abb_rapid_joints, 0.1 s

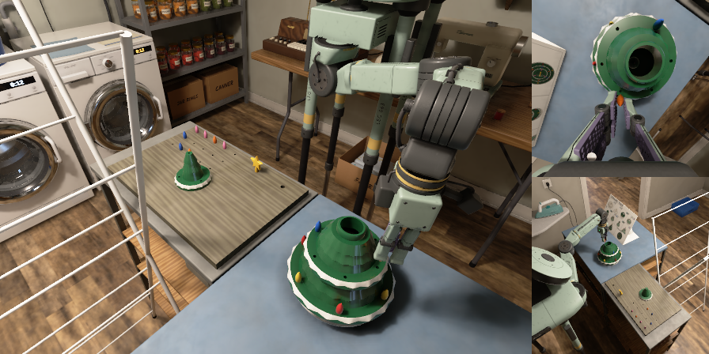R joints -74 107 84 65 -104 -102 72, 695 395 173, 0 0 -100, -91 -42 0, 11. Torso joints 605. Base. Camera 1077 446 591, -59 -49 -63, -64 77 1
MoveAbsJ [-74.5,107.2,84.0,65.4,-103.6,-102.3,71.7], vmax, fine, tool0;
g_MoveTo 10.7;
Set_torso [604.8];
Set_base [0.0,0.0,0.0];

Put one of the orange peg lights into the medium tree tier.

MoveAbsJ [-74.8,106.4,84.2,66.2,-103.1,-101.7,71.4], vmax, fine, tool0;
g_MoveTo 6.9;
Set_base [0.0,-0.1,0.0];
